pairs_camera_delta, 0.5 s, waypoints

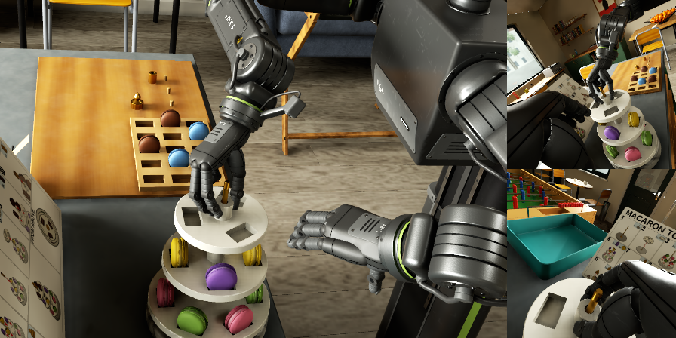R -42 51 938, 10 95 28, -82 24 -52, 18, tips 13 23 104, 20 53 105, 6 55 105, -9 36 47, -18 35 43. L 100 101 772, -17 55 82, 74 62 -26, 81, tips 13 10 103, 18 -89 104, 3 -90 105, -11 -90 102, -24 -88 86. Base. Camera 804, 14 -81 -57

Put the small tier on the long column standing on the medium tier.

R: position x=-1 y=-3 z=+1 grip=+7 thumb thumb_x=+0 thumb_y=-4 thumb_z=+0 index index_x=+0 index_y=+4 index_z=+0 middle middle_x=+0 middle_y=+4 middle_z=+0 ring ring_x=+0 ring_y=+0 ring_z=+0 little little_x=+1 little_y=-1 little_z=+1 | base forward=+0 left=+0 turn_left=+0.0
